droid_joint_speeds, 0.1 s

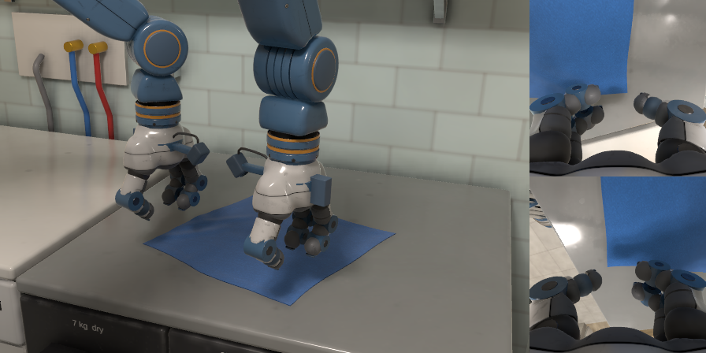R joints 10 41 -21 105 -10 28 1, 428 -361 913, -1 1 -100, 95 -31 -2, 36, tips 0 -30 107, 15 29 109, -15 29 109. L joints -31 76 1 66 -23 52 29, 496 -153 914, -1 1 -100, -95 32 1, 35, tips 0 30 108, 15 -28 109, -15 -28 109. Torso joints 260. Camera -211 -559 1252, 88 32 -35, 34 -94 1

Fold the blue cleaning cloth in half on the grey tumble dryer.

[0.08, 0.24, 0.03, -0.01, 0.02, -0.24, 0.01, 0.69, 0.000, 0.000, 0.000, 0.000, 0.000, 0.000, 0.000, 0.000, 0.000, 0.03, 0.19, -0.04, -0.03, -0.02, -0.17, 0.01, 0.69, 0.000, 0.000, 0.000, 0.000, 0.000, 0.000, 0.000, 0.000, 0.000, 0.000]
